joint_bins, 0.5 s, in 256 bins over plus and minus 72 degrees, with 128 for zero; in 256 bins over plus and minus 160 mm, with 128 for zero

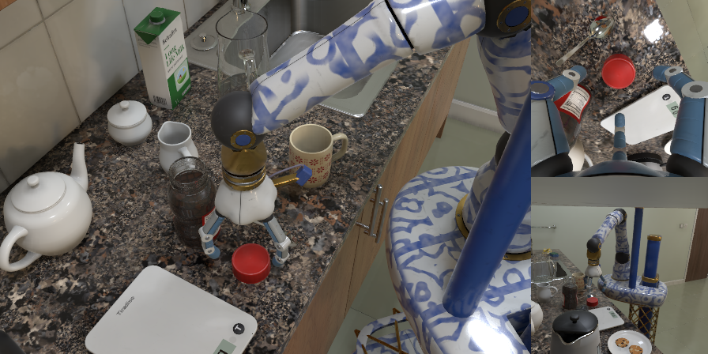R joints -91 22 -9 102 4 57 -73, 104 446 83, 0 0 -100, -90 43 0, 98, tips 0 -57 146, 49 29 146, -49 29 147. Torso joints 532. Camera -405 550 796, 65 -17 -74, -27 -96 -2

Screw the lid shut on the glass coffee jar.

130 134 130 134 129 116 126 151 128 132 128 121 124 128 133 125 129 128
